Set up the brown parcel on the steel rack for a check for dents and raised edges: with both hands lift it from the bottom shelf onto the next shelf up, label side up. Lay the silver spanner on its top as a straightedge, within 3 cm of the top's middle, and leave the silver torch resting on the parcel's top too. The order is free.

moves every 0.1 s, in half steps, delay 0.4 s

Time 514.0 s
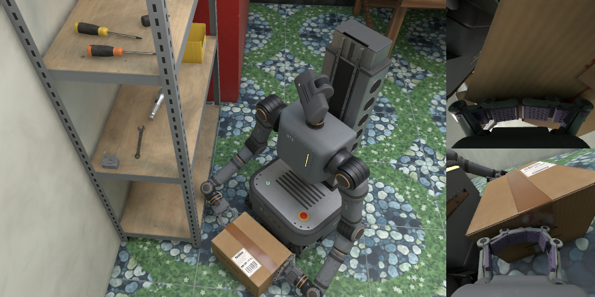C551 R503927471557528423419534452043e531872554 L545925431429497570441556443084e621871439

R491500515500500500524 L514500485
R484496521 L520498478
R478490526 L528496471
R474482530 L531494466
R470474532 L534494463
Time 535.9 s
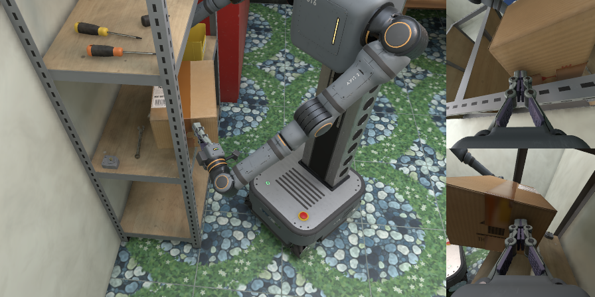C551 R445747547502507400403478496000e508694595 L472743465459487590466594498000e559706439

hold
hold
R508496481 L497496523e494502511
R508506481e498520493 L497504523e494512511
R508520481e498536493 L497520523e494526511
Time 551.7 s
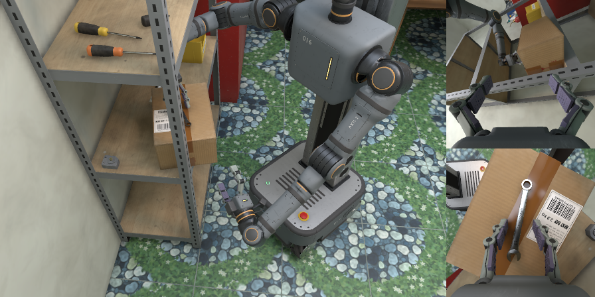C551 R450763510524590464416500445052e493720587 L495776440462482590462593503106e573746431

R455520490
R475520493
hold
hold
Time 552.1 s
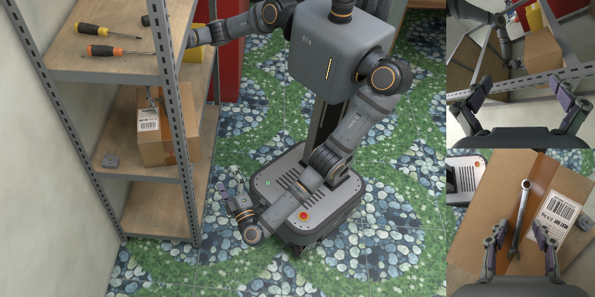C551 R435763511524590464416501445052e489729572 L494776440461482590462593503106e573746431

hold
R488518499
R483518499
R473520502
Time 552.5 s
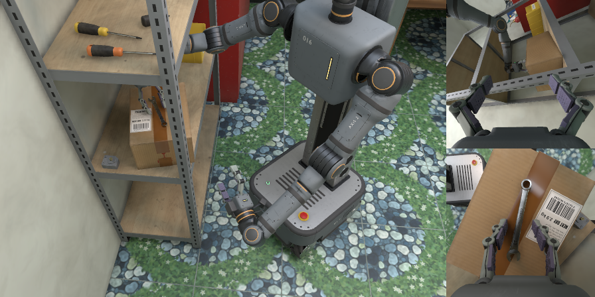C551 R430763510524590465416501445053e486730565 L495776440462482590462592503106e573746431

R469520504
R472520503
R475520503
hold
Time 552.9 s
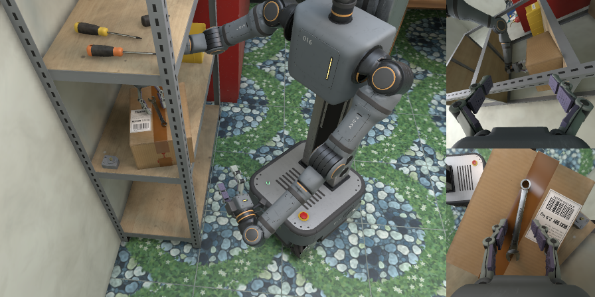C551 R429763510524590465416501445052e485730564 L495776440462482590462593503106e573746430

hold
hold
hold
R500516500
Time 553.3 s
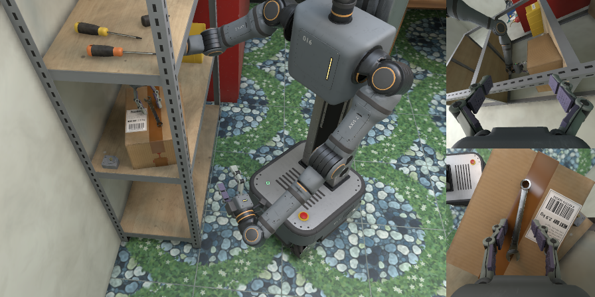C551 R425763510525590464416501445052e484729561 L495776440462482590462592503106e573746431

R503510502500502503503
R508498503
R508482509499504502500
R500464526497508500500
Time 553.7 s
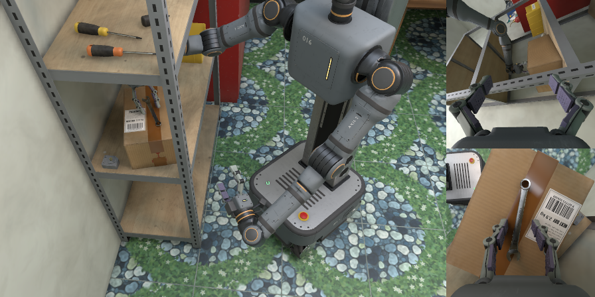C551 R424763510524590465416501445052e483729560 L494776440462482590462593503106e573746431

R487450546494516498500
R468454574490524497500
R453470596485532493500
R444486611481538492500
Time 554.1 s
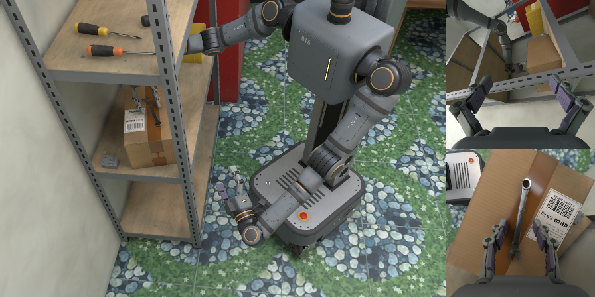C551 R424762511523591465416501446055e484729563 L494776440461482590462593503106e573746431

R443496618477540490494
R452506620480538490500
R462516620485536491500
R483534616495532491500
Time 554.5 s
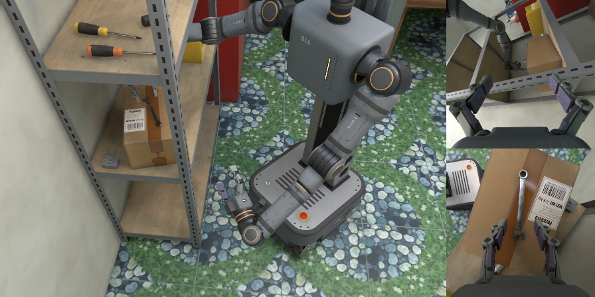C551 R419755521520588457410500457056e483722572 L494776440462482590462593503106e573746431

R500550611505530491500
R520562602519530489500
R533572594527530488500
R544578587532528485500
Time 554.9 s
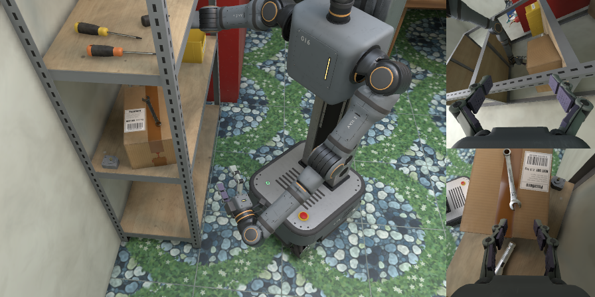C551 R410756541515581443403502478050e483714578 L494776440461482590462593503106e573746431

R549582584532528485500
R546578574530526488500
R540572562526522490500
R530554543518514494500
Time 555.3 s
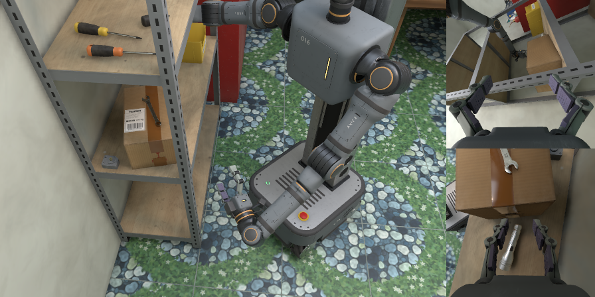C551 R411766559510584446400509496050e487712585 L494776440462482590462593503106e573746431

R520538523
R511520509
R506508502503502500500
hold
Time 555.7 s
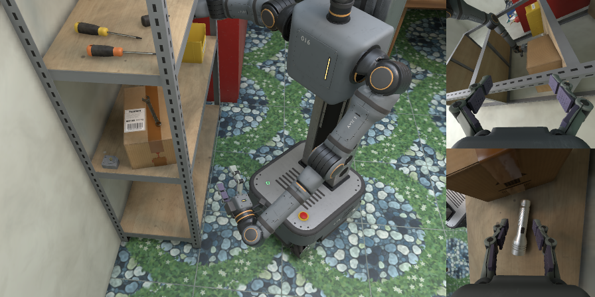C551 R418780573509591460402516514050e492709592 L494776440462482590462593503106e573746431

hold
R503496500500500500500
hold
hold
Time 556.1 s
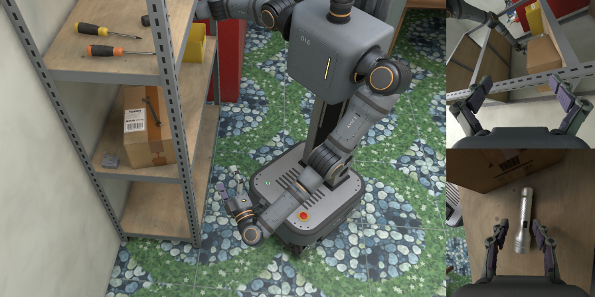C551 R420785575510592463403517517050e493711592 L494776440462482590462593503106e573746431

hold
R502506501500502500500
R500518503500504500500
R500534503500508500500
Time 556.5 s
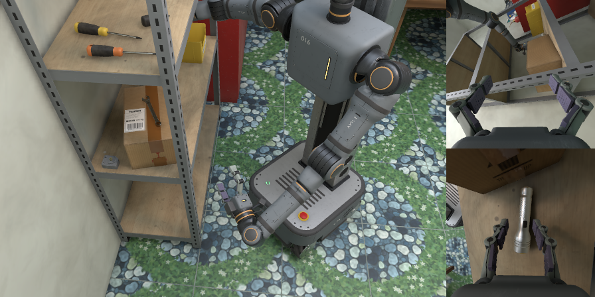C551 R420785576510593463403517518050e493711592 L494776440462482590462593503106e573746431

R502544501500508500500
R503546500
R506542499
R507532498
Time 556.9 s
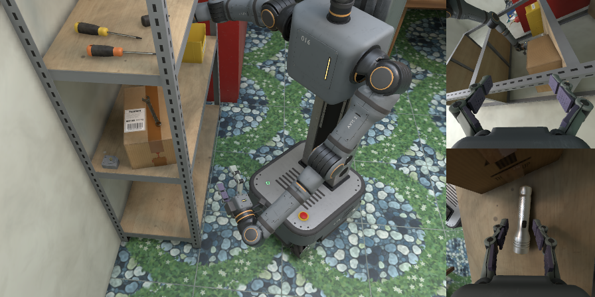C551 R420787576509592463403518519050e493712591 L494776440462482590462593503106e573746431

R507520498
R506508499
hold
hold
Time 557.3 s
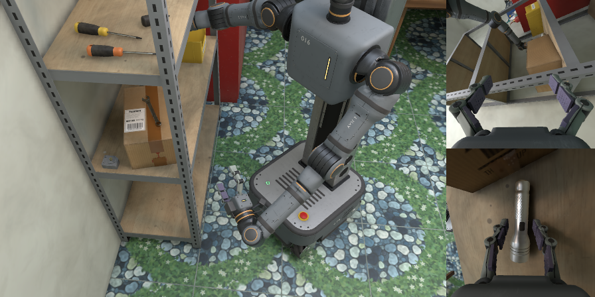C551 R420795576509592463404518522050e492718587 L494776440461482590462593503106e573746431

hold
R503496500500502500460
R503498500500502500460
R503498500500500500460
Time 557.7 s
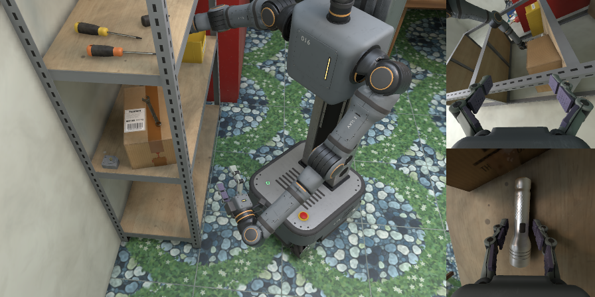C551 R420797576508593463404518522050e492720586 L494776440461482590462593503106e573746431

R503498500500500500460
R503496500500500500462
hold
hold
hold
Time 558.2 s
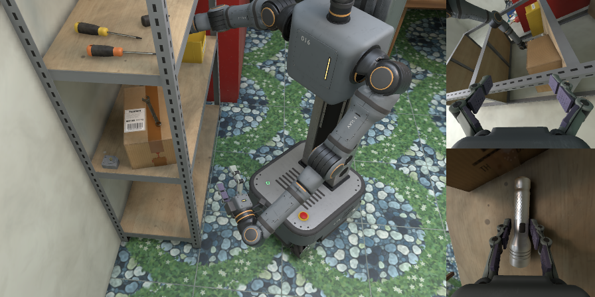C551 R420798576508592463404518523032e492720586 L494776440462482590462593503106e573746431

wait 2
R503488500500500503500
R503476500
R503456500496502499500
R503438500491506495500
R500422500485510491500
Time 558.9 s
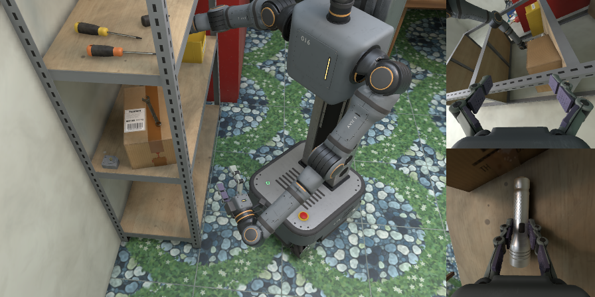C551 R420798576508592463404518523028e492720586 L494776440462482590462593503106e573746431

R498412499477516487500
R498406496469518484500
R501406493464520482500
R504406485462518481500
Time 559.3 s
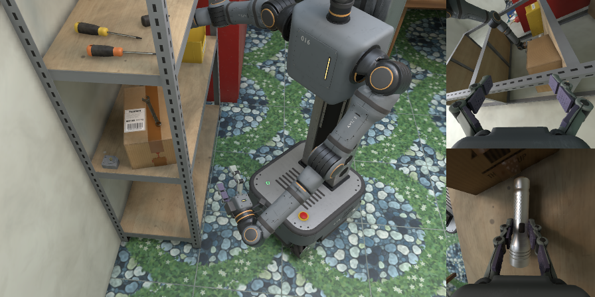C551 R420791576508591460405519524028e493716589 L494776440462482590462593503106e573746431

R507408475461516482500
R507412455464510482500
R506416434468504483500
R506424408475496483500
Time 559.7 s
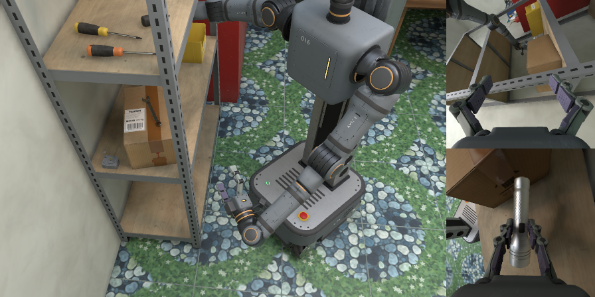C551 R419776575511582444410533530028e490712589 L494776440462482590462593503106e573746431

R508432389485490486500
R512440377496482489500
R520448374506478492500
R529458378514474498500
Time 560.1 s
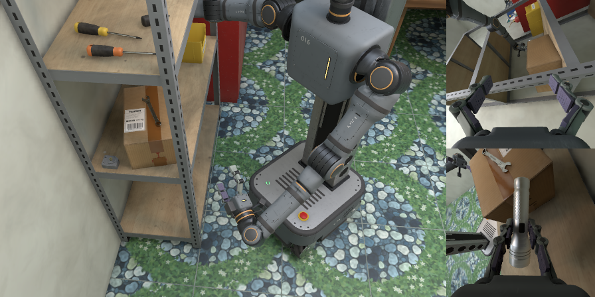C551 R419762568516567428416548526028e488710587 L494776440462482590462593503106e573746431

R539468388521470506500
R549480404523468513500
R558492416523466516500
R564500428522466520500
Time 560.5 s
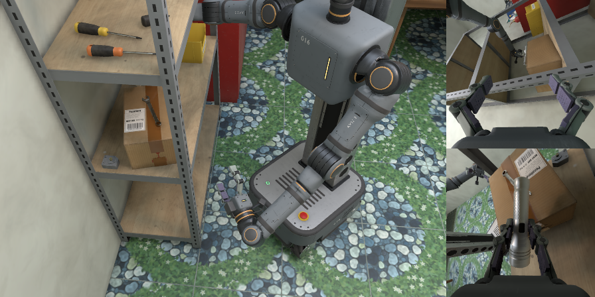C551 R421753547528565429418554517028e487711585 L494776440462482590462593503106e573746431

R564506434520464523500
R560510443519466528500
R554514451517468531500
R542514462515472532500
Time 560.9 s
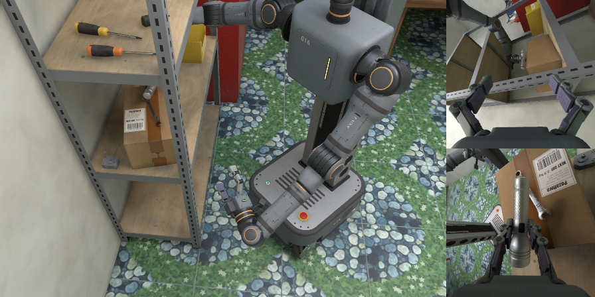C551 R428750531535576445412546508028e487713584 L494776440462482590462593503106e573746431

R531514471511476531500
R519510479508482526500
R511506489505488519500
R506500495
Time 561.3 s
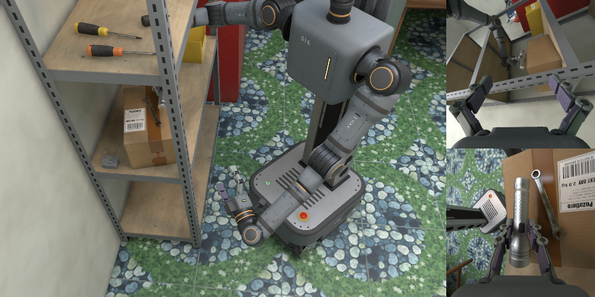C551 R438752521531587461405531495028e489714586 L494776440462482590462593503106e573746431

hold
hold
hold
hold
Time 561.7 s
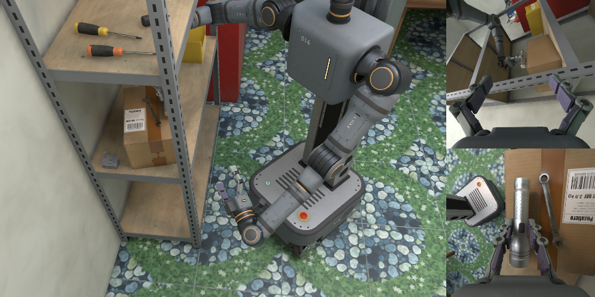C551 R441754518521592468403518486028e490713588 L494776440462482590462593503106e573746431

hold
R506498502
hold
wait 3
R503500500
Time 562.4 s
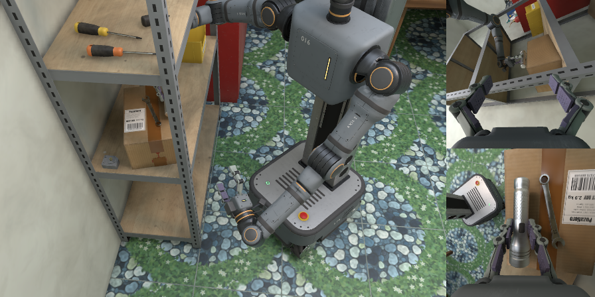C551 R441755518521593468402517486028e490713588 L494776440462482590462593503106e573746431

R503504500
R503514500500498500500
R503520500
R503522500
R503518500500498500519
R502512501
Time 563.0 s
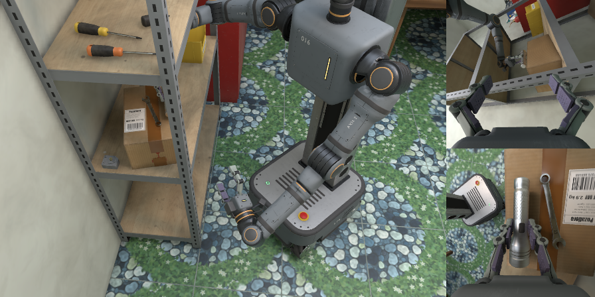C551 R441755518521593468402517486028e490713588 L494776440462482590462593503106e573746431

hold
hold
R504498501
hold
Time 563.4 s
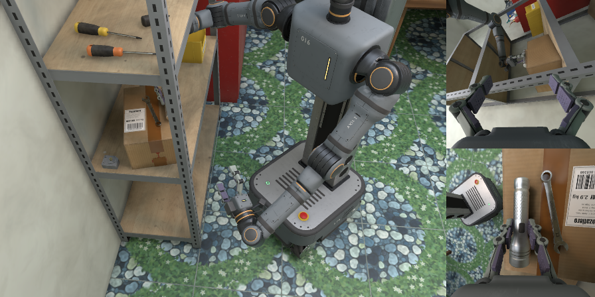C551 R441759517521593469403517485028e491716587 L494776440461482590462593503106e573746431

hold
hold
R503490500
R503482500
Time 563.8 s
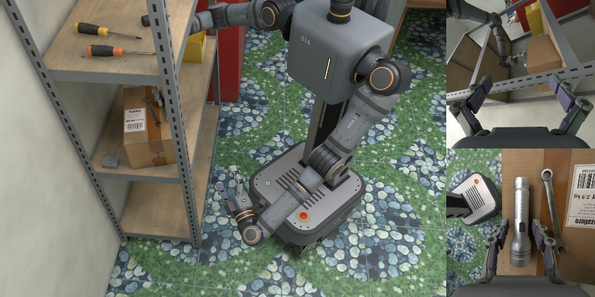C551 R441760517522592469403517484048e491717587 L494776440461482590462593503106e573746431

R500470497495500496500
R498462493488498493500
R497458488478498486500
R499456482472496481500
R510454477468494475500
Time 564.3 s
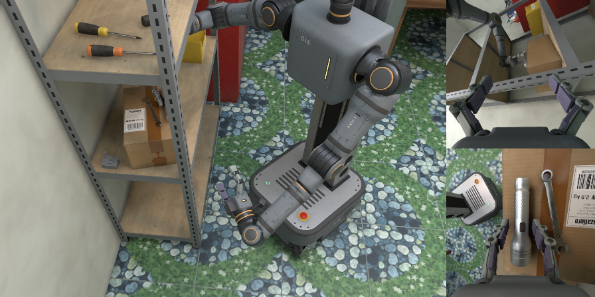C551 R441759517522592469403517484048e491717587 L494776440462482590462593503106e573746431

R524454476468492473500
R552454479473486469500
R579458483482482468540
R605466488493476469540
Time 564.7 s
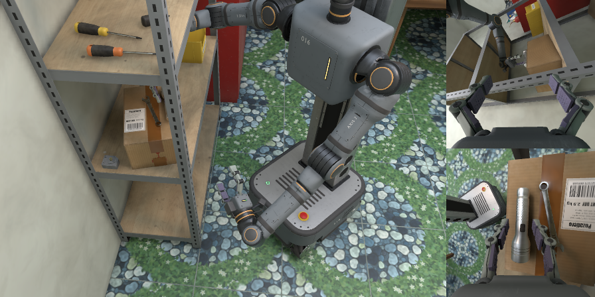C551 R440753516528587460404522481048e489716585 L494776440462482590462593503106e573746431

R626478494504472472540
R638492501513468477540
R643502508519468479540
R645506512522468482528
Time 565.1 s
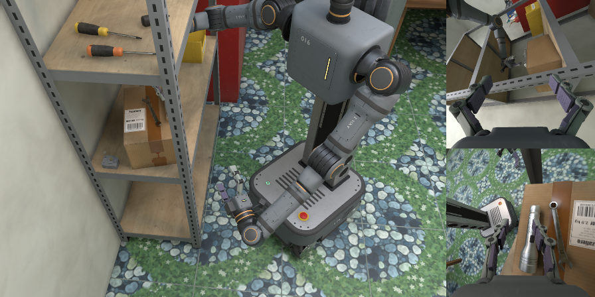C551 R447746512545574450411535470048e489717584 L494776440462482590462593503106e573746431

R643506515521470483500
R635504516519472485500
R620504518517476488500
R593502517513480490500
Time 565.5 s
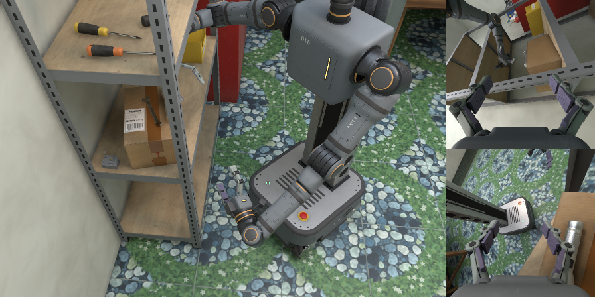C551 R468744511563568462423548458087e491715588 L494776440462482590462593503106e573746431

R566500513509486495500
R538498509505492496500
hold
hold
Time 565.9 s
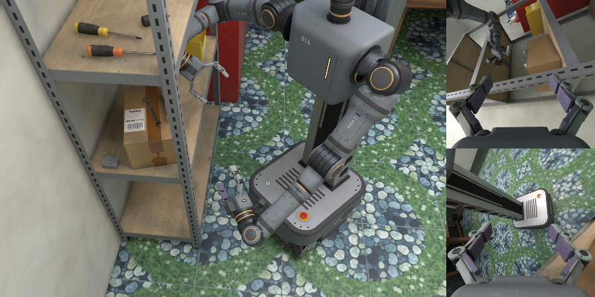C551 R490745513573565481435559453106e493712592 L494776440462482590462593503106e573746431

hold
hold
hold
hold
